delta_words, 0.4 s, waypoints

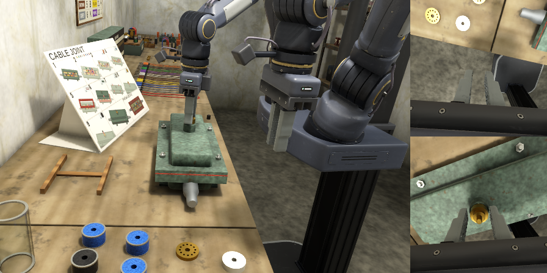R -13 283 816, 0 100 0, 14 0 99, 33. L 143 210 521, 0 100 0, -24 0 97, 18. Base. Camera 427, 4 38 92, 100 -9 0

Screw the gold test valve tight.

R right 0 ccw 56 L right 0 tipaway 0 B500500500
